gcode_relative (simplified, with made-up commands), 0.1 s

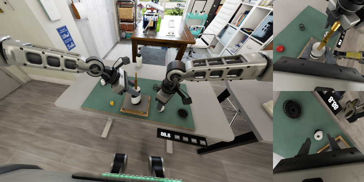R 384 -113 66, 0 0 -100, -77 64 0, 55. L 413 27 135, 14 -70 -71, -98 -19 0, 42. Base. Head 4 49. Camera 117 5 469, 65 4 -75, 7 -100 0

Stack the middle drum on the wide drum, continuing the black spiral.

T2 G91 G1 X0.2 Y0.7 Z-0.1 A-0.3 B-0.2 C0.1 S57.8
